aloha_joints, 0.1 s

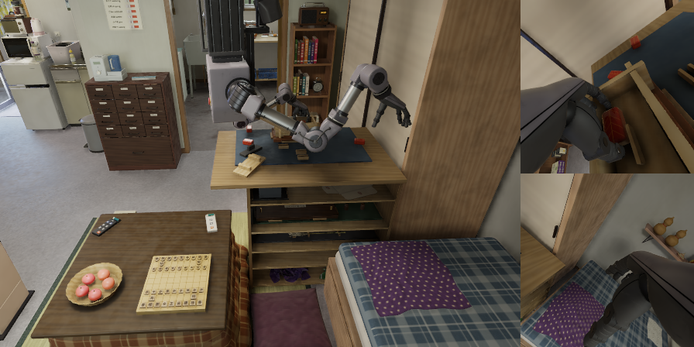R joints 58 26 95 27 -115 2, 593 -425 391, 0 0 -100, 100 0 0, 96, tips 15 -12 123, 26 105 124, 5 106 125, -16 106 122, -40 102 103. L joints 3 20 122 16 -86 11, 474 340 104, 1 -1 -100, -100 -1 -1, 44, tips 15 -6 125, 24 -86 126, 5 -43 69, -12 -41 60, -27 -38 55. Torso joints 782. Base. Camera -118 -1537 914, 15 84 -52, 98 -18 -1
[0.054, 0.351, 2.138, 0.285, -1.505, 0.199, 0.46, 0.015, -0.006, 0.125, 0.024, -0.086, 0.126, 0.005, -0.043, 0.069, -0.012, -0.041, 0.060, -0.027, -0.038, 0.055, 1.005, 0.458, 1.656, 0.475, -2.006, 0.041, 1.00, 0.015, -0.012, 0.123, 0.026, 0.105, 0.124, 0.005, 0.106, 0.125, -0.016, 0.106, 0.122, -0.040, 0.102, 0.103, 0.782, 0.000, 0.000, 0.000]

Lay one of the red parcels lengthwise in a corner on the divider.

[-0.053, 0.418, 2.196, 0.305, -1.309, 0.252, 0.49, 0.015, -0.004, 0.125, 0.025, -0.088, 0.126, 0.005, -0.044, 0.073, -0.012, -0.041, 0.064, -0.027, -0.038, 0.059, 1.006, 0.458, 1.655, 0.474, -2.006, 0.041, 1.00, 0.015, -0.012, 0.123, 0.026, 0.105, 0.124, 0.005, 0.106, 0.125, -0.016, 0.106, 0.122, -0.040, 0.102, 0.103, 0.782, 0.000, 0.000, 0.000]
